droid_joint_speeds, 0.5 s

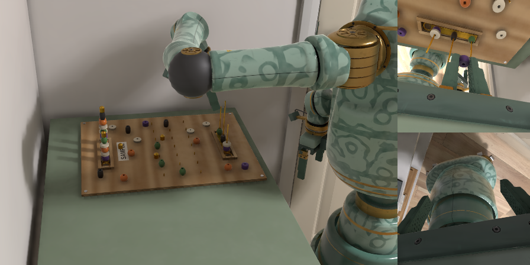R joints -7 4 -41 118 40 -130 86, 228 -61 715, 0 0 -100, 0 -100 0, 110. L joints 93 50 -91 108 135 -98 133, 420 184 957, -23 -24 -94, 73 -69 0, 16. Torso joints 313. Base. Camera -252 1215 1583, 49 -71 -50, -81 -59 3

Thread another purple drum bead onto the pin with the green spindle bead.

[0.00, 0.00, 0.00, 0.00, 0.00, 0.00, 0.00, 0.00, 0.02, -0.09, -0.01, 0.01, -0.01, 0.03, 0.09, 1.00, 0.000, 0.000, 0.000, 0.000]
